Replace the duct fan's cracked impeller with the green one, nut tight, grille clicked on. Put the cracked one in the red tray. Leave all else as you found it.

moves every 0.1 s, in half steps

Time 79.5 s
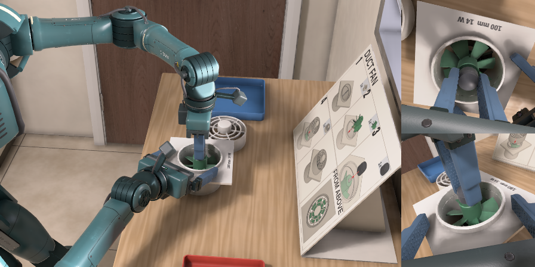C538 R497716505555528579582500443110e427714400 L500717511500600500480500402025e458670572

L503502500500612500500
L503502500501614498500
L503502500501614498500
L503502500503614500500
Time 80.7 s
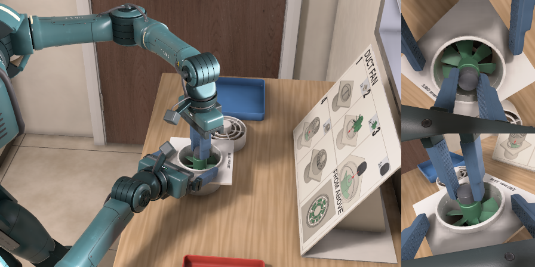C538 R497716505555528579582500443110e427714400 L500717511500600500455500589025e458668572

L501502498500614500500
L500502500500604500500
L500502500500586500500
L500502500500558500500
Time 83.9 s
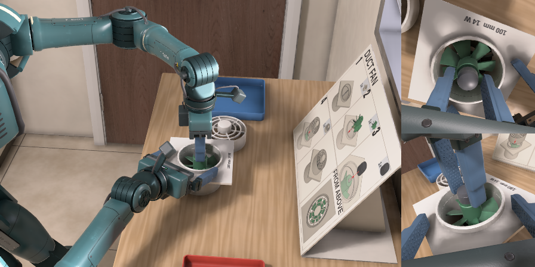C538 R497716505555528579582500443110e427714400 L500717510500600500513500401036e458670572

L502502501500386500500
L502502501499386502500
L503502500497386500500
L503502500500390500500
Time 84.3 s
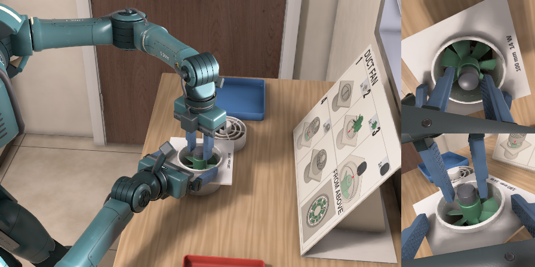C538 R497716505555528579582500443110e427714400 L500717511500600500582500442036e458671572

L503502500500406500500
L503502500500426500500
L502502501500458500500
L502502501500484500500
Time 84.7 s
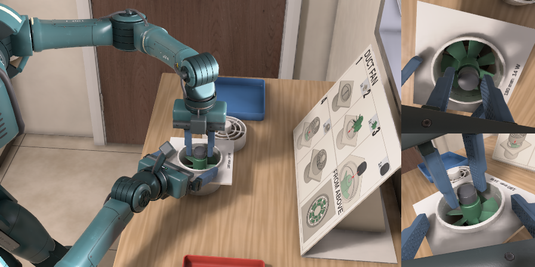C538 R497716505555528579582500443110e427714400 L500717511500600500600500492036e458672572

hold
hold
L503502500499502502464
hold
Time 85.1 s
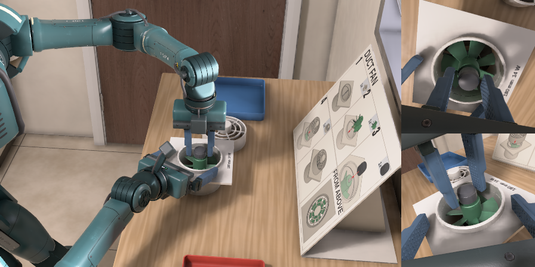C538 R497716505555528579582500443110e427714400 L500717511500600500600500493032e458672572

hold
hold
hold
hold
L503502500502504501500
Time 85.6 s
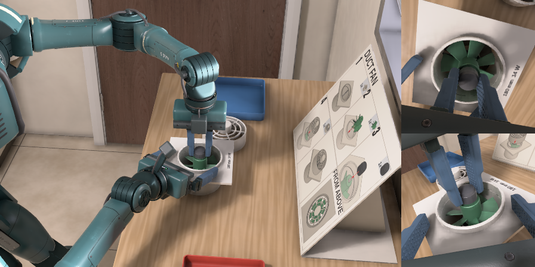C538 R497716505555528579582500443110e427714400 L500717511500600500600500493025e458672572

L503502500502526501500
L502502501500556500500
L502502501500584500500
L502502501502602501500
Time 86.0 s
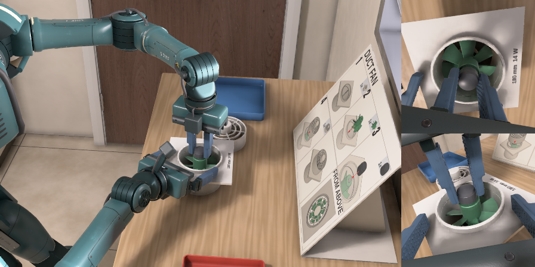C538 R497716505555528579582500443110e427714400 L500717511500600500586500450025e458671572

L503502500500612500500
L503502500500614500500
L503502500502614501500
L503502500503614500500
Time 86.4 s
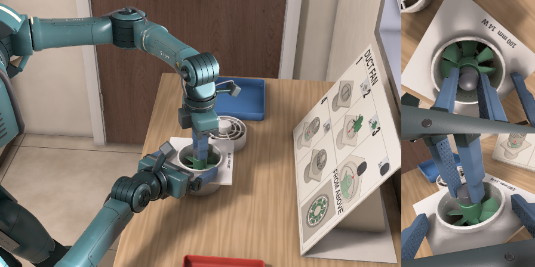C538 R497716505555528579582500443110e427714400 L500717511500600500522500402025e458671572

L503502500501614498500
L502504501500614500500
L502504501502614501500
L503504500502614501500
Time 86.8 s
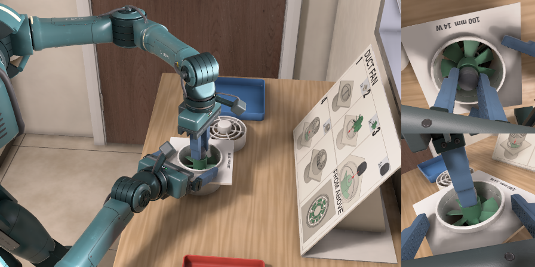C538 R497716505555528579582500443110e427714400 L500717511500600500443500418025e458670572

L503502500502614501500
L503502500501614498500
L503502500501614498500
L503502500501614498500
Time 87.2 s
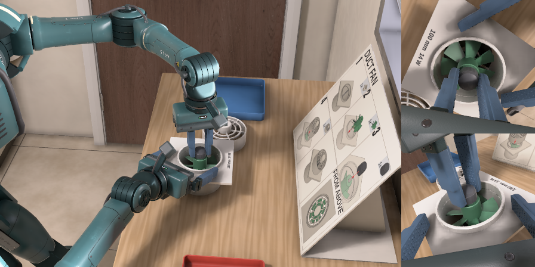C538 R497716505555528579582500443110e427714400 L500717511500600499401500487025e458669573

L503502500501614498500
L503502500501612498500
L503502500501614498500
L503502500501614498500
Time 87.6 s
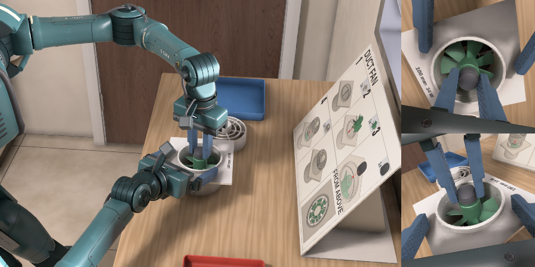C538 R497716505555528579582500443110e427714400 L500717511500600500423500564025e458669572

L503502500501614498500
L503504500500614500500
L503504500500614500500
L503504500500610500500
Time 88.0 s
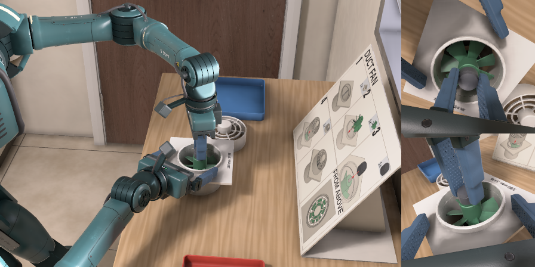C538 R497716505555528579582500443110e427714400 L500717511500600500495500600025e458668572

L502502501500596500500
L502502501500574500500
L503502500500544500500
hold
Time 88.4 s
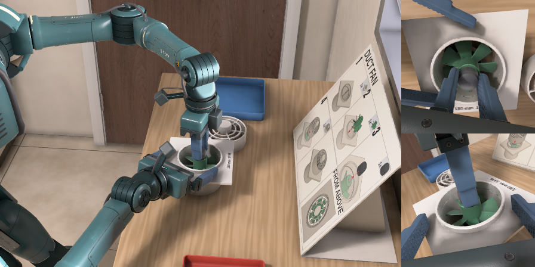C538 R497716505555528579582500443110e427714400 L500717511500600500539500592025e458668573

hold
hold
L502502501500500500511
hold
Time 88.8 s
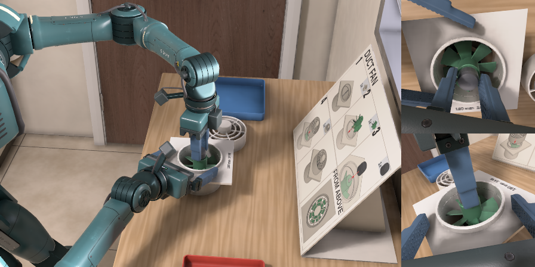C538 R497716505555528579582500443110e427714400 L500717511500600500539500592034e458668573

hold
hold
L503502500500484500500
L503502500500458500500
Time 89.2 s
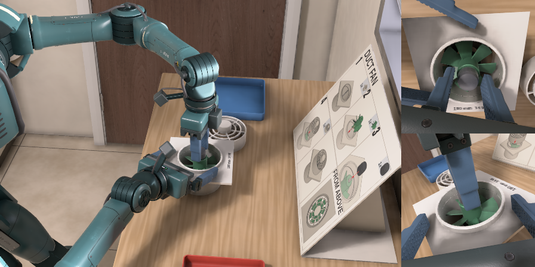C538 R497716505555528579582500443110e427714400 L500717511500600500531500595036e458668573

L503502500500430500500
L503504500500406500500
L503504500500392500500
L503502500499388502500
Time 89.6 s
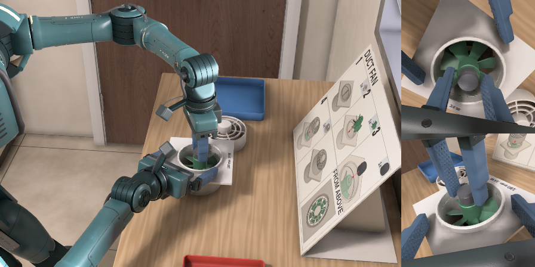C538 R497716505555528579582500443110e427714400 L500717510500600500464500593036e458668573

L502502501499386502500
L502502501499384502500
L502502501500386500500
L503502500500388500500
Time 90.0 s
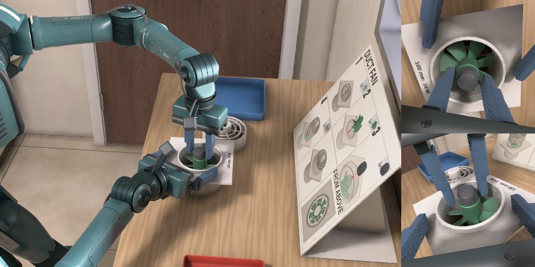C538 R497716505555528579582500443110e427714400 L500717511500600500407500536036e458669572

L503502500500386500500
L503502500500386500500
L503502500498386499500
L503502500498386499500
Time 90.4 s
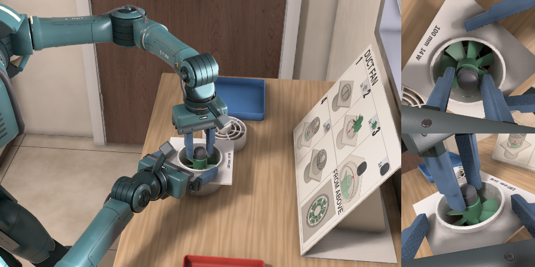C538 R497716505555528579582500443110e427714400 L500717510501600500410501455036e458669572

L503502500500386500500
L503502500499388502500
L503502500499388502500
L503502502500386500500
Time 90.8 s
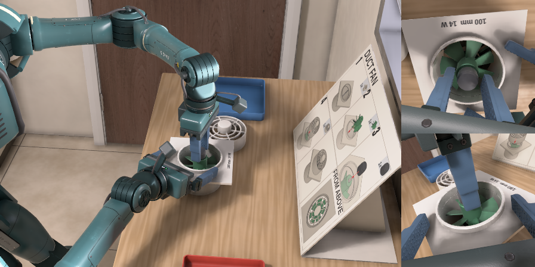C538 R497716505555528579582500443110e427714400 L500717510500600500472500404036e458670572

L502502501500386500500
L502502501500386500500
L502504501500388500500
L503504500500386500500
